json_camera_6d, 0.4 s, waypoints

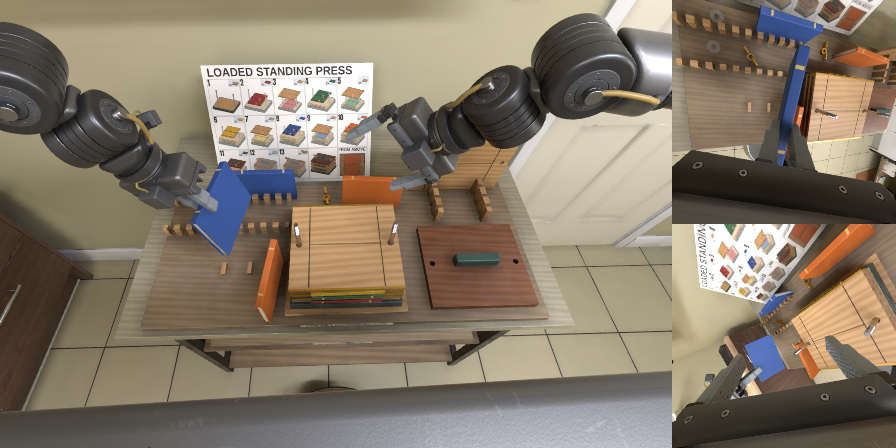R 68 -108 553, -64 15 75, 65 62 44, 110. L -229 -34 576, 31 38 87, 95 -6 -31, 14. Base. Camera 722, 0 -55 -84
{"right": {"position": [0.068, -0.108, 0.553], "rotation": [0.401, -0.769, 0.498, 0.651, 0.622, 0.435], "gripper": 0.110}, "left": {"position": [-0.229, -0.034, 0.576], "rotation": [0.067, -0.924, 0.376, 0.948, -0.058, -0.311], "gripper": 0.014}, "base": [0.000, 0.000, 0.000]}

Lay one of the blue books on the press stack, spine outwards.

{"right": {"position": [0.068, -0.108, 0.553], "rotation": [0.401, -0.769, 0.498, 0.651, 0.622, 0.436], "gripper": 0.110}, "left": {"position": [-0.094, -0.083, 0.555], "rotation": [0.172, -0.905, 0.390, 0.762, -0.129, -0.635], "gripper": 0.007}, "base": [0.000, 0.000, 0.000]}
